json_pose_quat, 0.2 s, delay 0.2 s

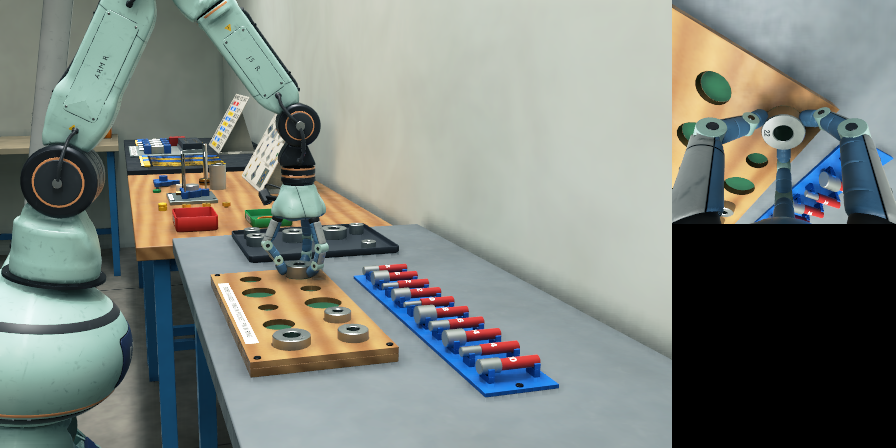R 353 -43 26, 0 -1 -100, 100 0 0, 42, tips 0 -29 146, 24 14 145, -26 15 146. Base. Camera 53 -1337 380, 27 94 -20, 96 -27 0
{"arm": {"position": [0.353, -0.043, 0.026], "rotation": [0.002, 0.706, 0.709, -0.002], "gripper": 0.042, "thumb": [0.000, -0.029, 0.146], "index": [0.024, 0.014, 0.145], "middle": [-0.026, 0.015, 0.146]}, "base": [0.000, 0.000, 0.000]}

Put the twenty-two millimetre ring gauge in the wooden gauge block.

{"arm": {"position": [0.354, -0.043, 0.023], "gripper": 0.027, "thumb": [0.000, -0.006, 0.136], "index": [-0.001, -0.001, 0.132], "middle": [0.002, -0.003, 0.131]}}
